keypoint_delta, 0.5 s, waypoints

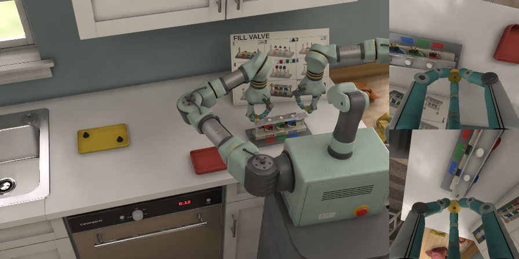R 419 1186 1365, 0 100 0, -13 0 99, 21, tips 0 -17 146, 15 10 146, -18 10 147. L 211 1185 1321, 0 100 0, -60 0 -80, 21, tips 0 19 146, 15 -9 146, -17 -9 146. Base. Camera 1312, -1 69 73, 100 2 0

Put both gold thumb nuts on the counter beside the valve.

R562520502474501526527501474t499515493i482491490m524488486 L439521499507499515492499486t500488495i488508493m514509492 B500500500
